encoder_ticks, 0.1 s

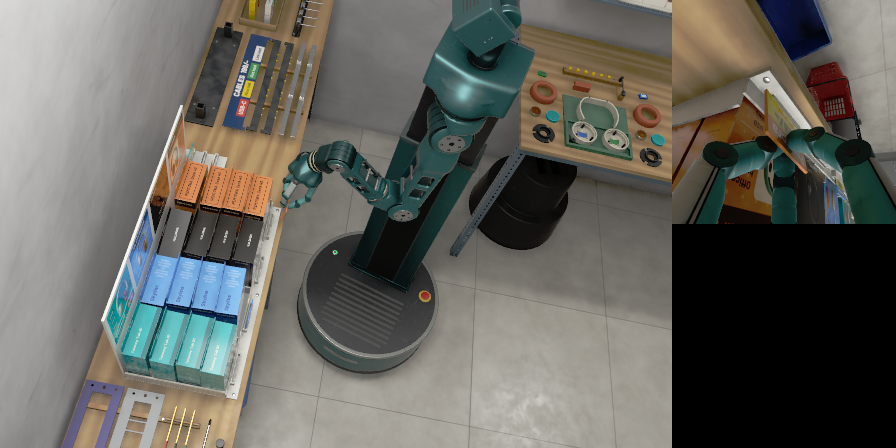R joints 68 -1 139 -17 -100 -114, 233 -315 79, 47 -20 -86, 62 77 15, 0, tips 0 -6 152, 10 6 152, -6 4 152. Torso joints 694. Base. Camera 1152 6 1594, -52 -10 -85, -42 90 15
2817,2037,3627,1859,915,746,0,0,-6,152,10,6,152,-6,4,152,694,0,0,2048

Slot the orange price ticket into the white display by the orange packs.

2757,2055,3583,1849,925,810,1,0,4,147,-4,-2,144,6,-4,144,694,0,0,2048
